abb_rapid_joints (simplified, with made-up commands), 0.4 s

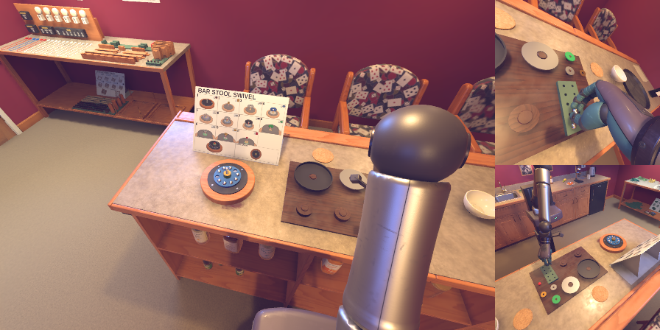R joints -4 37 -24 114 38 -3 -11, 525 -166 84, 0 0 -100, 77 -63 0, 7, tips 16 37 124, 23 57 124, 6 60 126, -10 40 59, -21 40 54. Torso joints 889. Base. Camera 20 171 775, 67 15 -73, 22 -98 0
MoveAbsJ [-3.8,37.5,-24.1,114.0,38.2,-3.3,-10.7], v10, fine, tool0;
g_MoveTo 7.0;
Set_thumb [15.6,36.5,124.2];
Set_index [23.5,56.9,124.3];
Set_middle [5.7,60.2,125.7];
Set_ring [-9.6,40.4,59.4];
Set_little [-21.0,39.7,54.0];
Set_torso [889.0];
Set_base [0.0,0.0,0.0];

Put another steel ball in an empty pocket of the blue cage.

MoveAbsJ [-8.0,32.9,-18.2,116.3,32.5,-3.1,-14.8], v200, fine, tool0;
g_MoveTo 0.0;
Set_thumb [15.4,44.9,121.8];
Set_index [22.6,55.9,123.4];
Set_middle [5.6,53.9,123.3];
Set_ring [-9.6,41.4,56.4];
Set_little [-21.0,40.6,52.0];
